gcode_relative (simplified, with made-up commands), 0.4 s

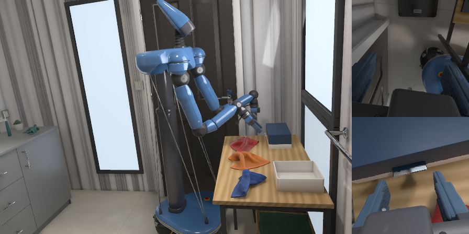R 519 67 94, 65 3 -76, 4 -100 -1, 64. L 458 449 36, 0 0 -100, 0 -100 0, 94. Base. Camera 625 -1838 712, -34 91 -25, 94 32 -11

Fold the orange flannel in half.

T1 G91 G1 X-8.8 Y-0.7 Z20.6 A-0.6 B12.4 C-2.1 S59.7
